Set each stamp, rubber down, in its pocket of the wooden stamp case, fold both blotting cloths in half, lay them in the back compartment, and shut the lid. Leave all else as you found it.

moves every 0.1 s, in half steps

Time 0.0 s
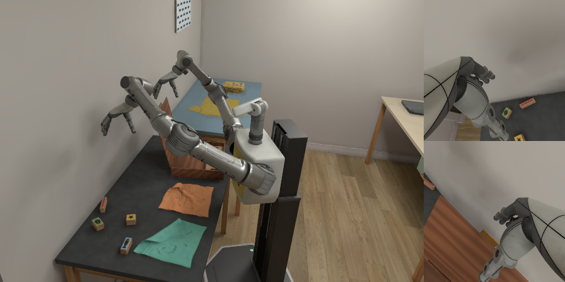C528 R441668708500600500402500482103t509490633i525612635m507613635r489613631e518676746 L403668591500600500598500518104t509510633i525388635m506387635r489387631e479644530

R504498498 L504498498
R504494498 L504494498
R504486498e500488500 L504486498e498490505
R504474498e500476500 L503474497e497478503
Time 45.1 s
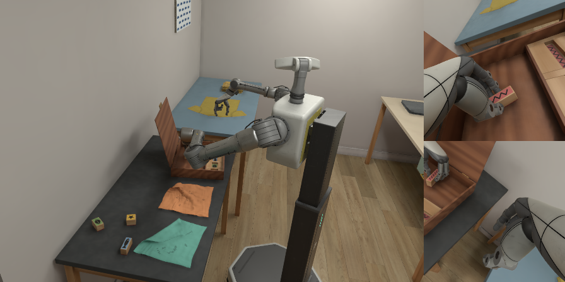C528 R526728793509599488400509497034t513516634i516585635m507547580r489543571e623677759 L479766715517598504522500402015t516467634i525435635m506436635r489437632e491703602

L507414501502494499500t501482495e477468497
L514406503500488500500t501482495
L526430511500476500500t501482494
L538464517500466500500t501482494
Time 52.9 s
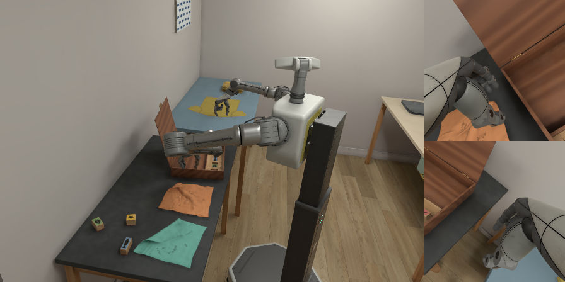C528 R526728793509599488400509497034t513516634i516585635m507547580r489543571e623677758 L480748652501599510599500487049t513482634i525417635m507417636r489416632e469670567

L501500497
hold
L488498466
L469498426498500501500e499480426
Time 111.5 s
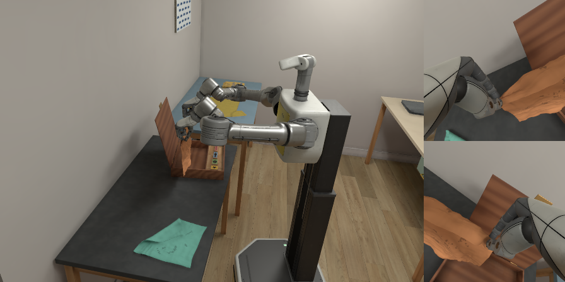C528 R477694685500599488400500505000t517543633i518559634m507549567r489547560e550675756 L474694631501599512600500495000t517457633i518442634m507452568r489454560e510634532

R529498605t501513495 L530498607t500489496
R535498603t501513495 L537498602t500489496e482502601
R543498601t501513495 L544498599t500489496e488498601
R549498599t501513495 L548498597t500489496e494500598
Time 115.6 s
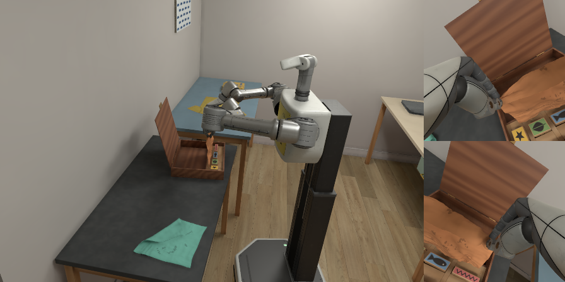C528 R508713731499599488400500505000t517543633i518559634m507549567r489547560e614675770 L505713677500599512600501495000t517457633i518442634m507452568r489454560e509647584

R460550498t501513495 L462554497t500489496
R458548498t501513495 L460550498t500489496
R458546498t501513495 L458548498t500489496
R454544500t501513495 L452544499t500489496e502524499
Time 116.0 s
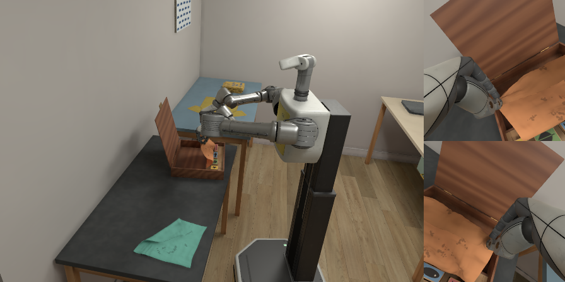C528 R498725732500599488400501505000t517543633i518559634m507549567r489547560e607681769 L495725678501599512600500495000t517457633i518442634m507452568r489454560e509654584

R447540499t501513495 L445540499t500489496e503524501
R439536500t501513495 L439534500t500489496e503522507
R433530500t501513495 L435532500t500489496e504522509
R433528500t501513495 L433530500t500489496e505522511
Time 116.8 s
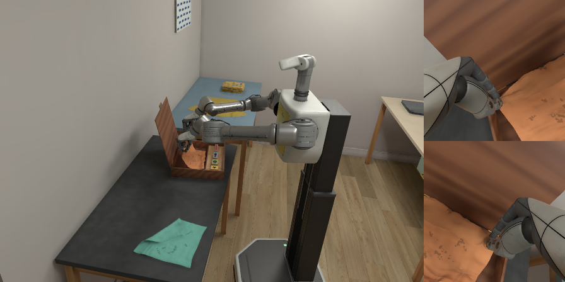C528 R473739733500599488400501505000t517543633i518559634m507549567r489547560e582694762 L470739679501599512600499495000t517457633i518442634m507452568r489454560e510663587

R454538500t501513495 L454538500t500489496e514530527
R488546498t501513495 L488548498t500489496e513534521
R523548497t501513495 L523548499t500489496e511532511
R550538496t501513495 L549538497t500489496e507530497
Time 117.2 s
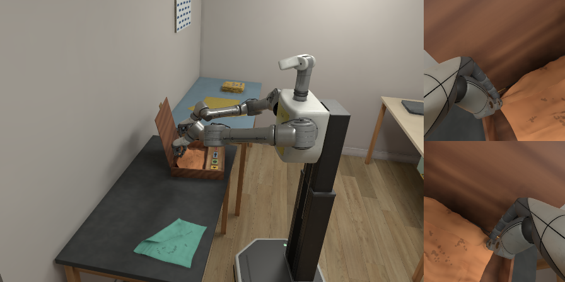C528 R467750733500599488400501505000t517543633i518559634m507549567r489547560e579700758 L464750679501599512600500495000t517457633i518442634m507452568r489454560e513669589

R559524496t501513495 L559524496t500489496e504522494
R558518497t501513495 L557518495t500489496e503516497
R544514496t501513495 L546514496t500489496
R523506497t501513495 L524508496t500489496
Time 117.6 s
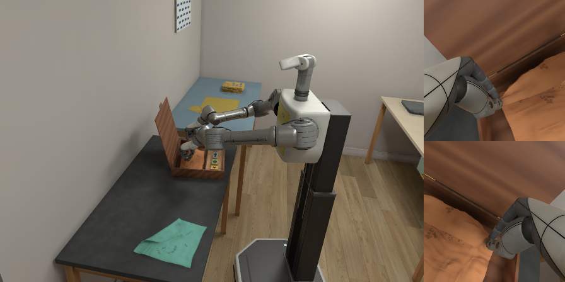C528 R477754732499599488400500505000t517543633i518559634m507549567r489547560e589701759 L475754678500599512600500495000t517457633i518442634m507452568r489454560e513672587

R508500499t501513495 Lt500489496
Rt501513495 Lt500489496
Rt501513495 L502496499t500489496
Rt501513495 Lt500489496
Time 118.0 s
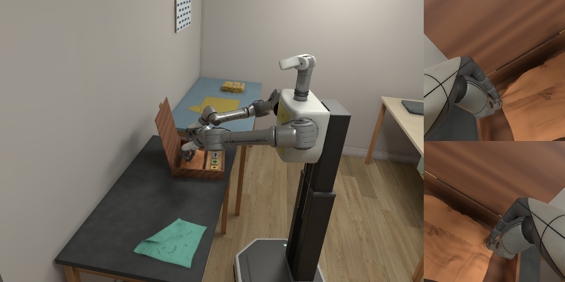C528 R478755733500599488400500505000t517543633i518559634m507549567r489547560e590701759 L475755678501599512600500495000t517457633i518442634m507452568r489454560e513673587

Rt501513495 Lt500489496
Rt501513495 L504496498t500489496
R504498498t501513495 L504496500t500489496
Rt501513495 Lt500489496
Rt501513495 Lt500489496
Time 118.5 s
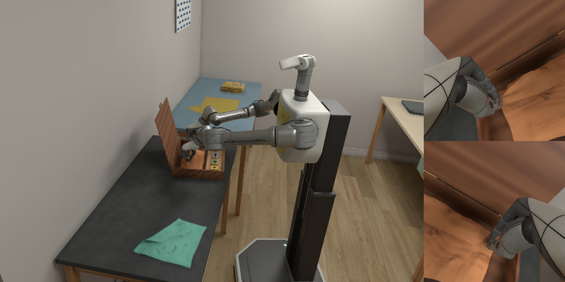C528 R478755733500599488400500505000t517543633i518559634m507549567r489547560e590701759 L476755679501599512600500495000t517457633i518442634m507452568r489454560e513673588

Rt501513495 Lt500489496
Rt501513495 Lt500489496
R517502499t501513495 L516506497t500489496e504518500
R537512500t501513495 L537514500t500489496e510538498
R555520503t501513495 L557520502t500489496e514544496
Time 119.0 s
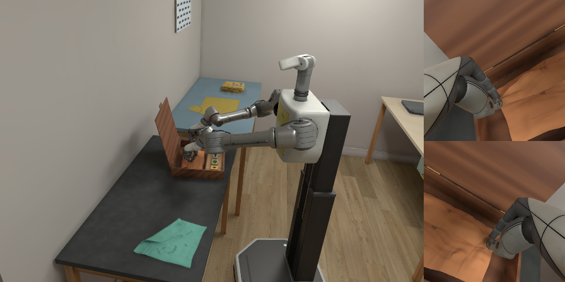C528 R483757733500599488400500505000t517543633i518559634m507549567r489547560e593701760 L480757679501599512600500495000t517457633i518442634m507452568r489454560e513676587

R564524503t501513495 L569524503t500489496e514538503
R562530502t501513495 L562530502t500489496e514532507
R548536501t501513495 L546538502t500489496e518540507
R524538501t501513495 L522538501t500489496e523550503
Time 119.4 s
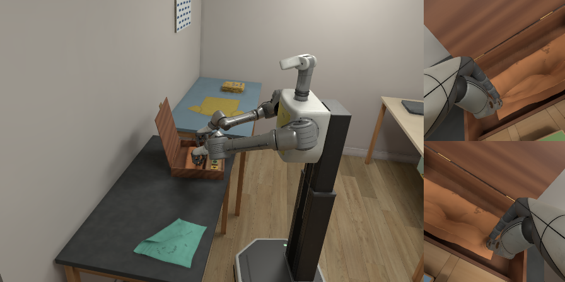C528 R494764734499599488400500505000t517543633i518559634m507549567r489547560e605702759 L491764680500599512600500495000t517457633i518442634m507452568r489454560e516683587

R500538500t501513495 L502538499t500489496e521546504
R491524499t500509497i501490496m500500502r500499501 L493526499t500493497i501508497m500500502r500500501e513526505
R496508500t499498499i500502499m500500504r500498505 Lt499503500i500497500r500502505e506510504
Rt498487501i499512501m500500507r500496508 Lt498513501i499487501m500501507r500500507
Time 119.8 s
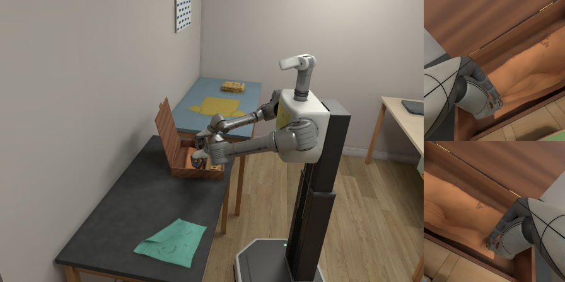C528 R493768734500599488400500505000t517542633i518560634m507548570r489545563e604705758 L490768680501599512600500495000t517458632i518441633m507452569r489455563e519690587

Rt497485501i498515501m500499507r500498507 Lt497515502i498484502m500501510r500502509
Rt497486502i498514502r500499506 Lt498513502i498486502
Rt499493501i499506501m500500503r500500504 Lt499506501i499494501m500500505r500502504
Rt500498500i500501500m500500502 Lm500500502
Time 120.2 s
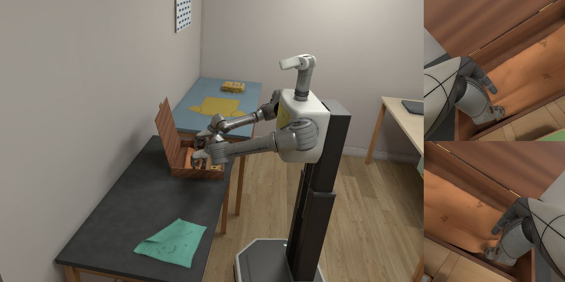C528 R493768734500599488400500505017t515527634i516574636m507548576r489543571e604705758 L490768680501599512600500495017t515472634i516426636m507453579r489457571e519690587

Rm500500502
Rm500500502 Lm500500501
Rm500500502
Rm500500502
hold
R501496497m500500501 L501496497
R501494497
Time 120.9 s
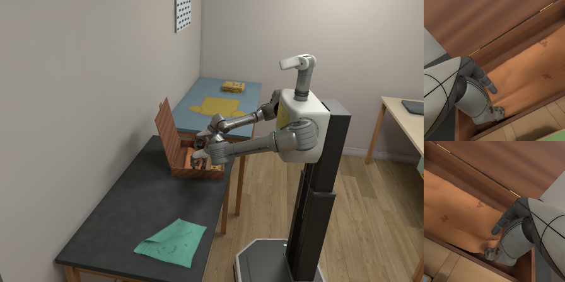C528 R493768734500599488400500505016t515528634i516574635m507547579r489543571e604705758 L490768680501599512600500495017t515473634i516426636m507453580r489457571e519690587

R504492498 L502494499
R504492498 L504492498
L504492498
hold
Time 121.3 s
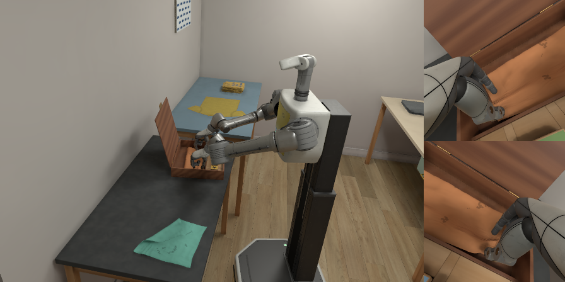C528 R493767734500599488400500505016t515528634i516574635m507547580r489543571e604705758 L490767680501599512600500495017t515473634i516426636m507453580r489457571e519689587

R501496497
hold
hold
hold
R502498499
L501498497
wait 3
R502472499 L501472497
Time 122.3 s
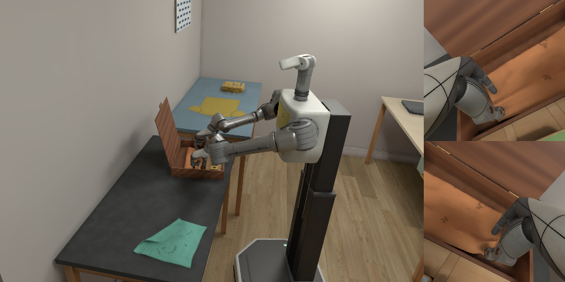C528 R493767734500599488400500505016t515528634i516574635m507547580r489543571e604705758 L490767680501599512600500495017t515473634i516426636m507453580r489457571e519689587

R501442497 L501444497
R503412497 L501414497e477450492
R502396488t500498500i500502500 L500398489t500501500i500499500e472440486
R495402463t499494500i500506500 L495402463t499504500i500496500e469442457
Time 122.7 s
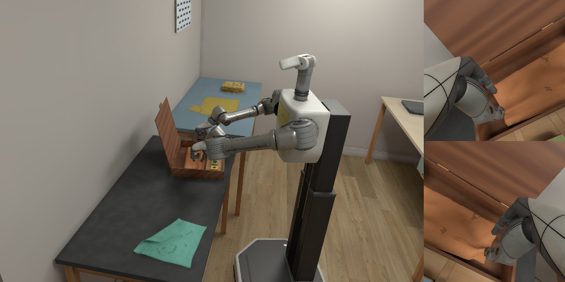C528 R493751733499599488400500505017t515527634i516574635m507547580r489543571e604696763 L490752679500599513600500495017t515473634i516426636m507453580r489457571e514680584

R486420432t499491500i500509500 L488420431t499508500i500492500e469454433
R481450404t499490500i500510500 L481450404t499510500i500490500e473464411
R476474388 L476476388i500492500e481478395
R477488384 L476490382e489484392
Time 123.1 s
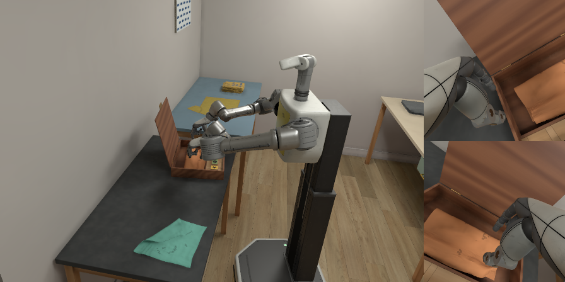C528 R489740716499599488400500505032t513517634i516585635m507547580r489543571e593699761 L486740662500599513600501495031t513482634i516416636m507453580r489457571e509673566

R477490386 L479492383e497486390
R479490385 L479492385e503482390
R481492384 L479492383e510482391
R480492382 L479492383e516478393
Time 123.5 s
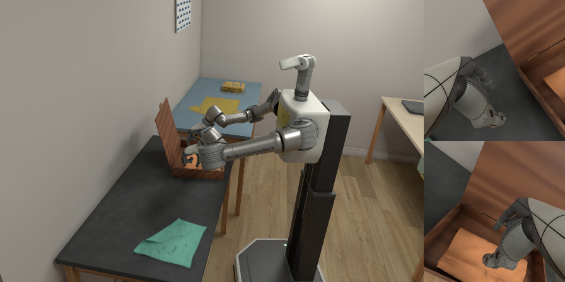C528 R484739692500599488400500505034t513516634i516585635m507547580r489543571e577710751 L481739638500599513600500495034t513483634i516415636m507453580r489457571e509669543

R482492382499500498500 L480494382499502498500e522474393
R484492381499502498500 L480494382498502496500
R485492383499502498500 L480492382500502496500
R489492383498502496500 L483492383500502496500e541472402
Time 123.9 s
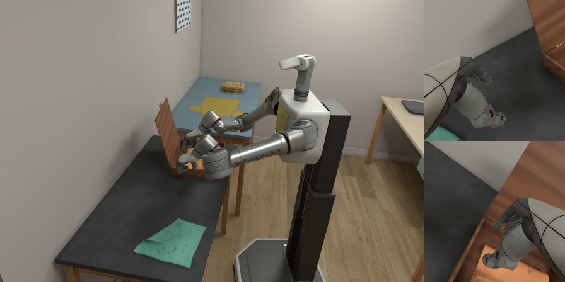C528 R480738668501599488400501506034t513516634i516585635m507547580r489543571e560718735 L476737614502599512600499494034t513483634i516415636m507453580r489457571e515665520

R492494384498504496500 L485494383500504496500e545466407
R494494383500504496500 L486496384498504496500e546464415
R496496382500504496500 L486496384499504494500
R496496382499506494500 L486496384499506494500
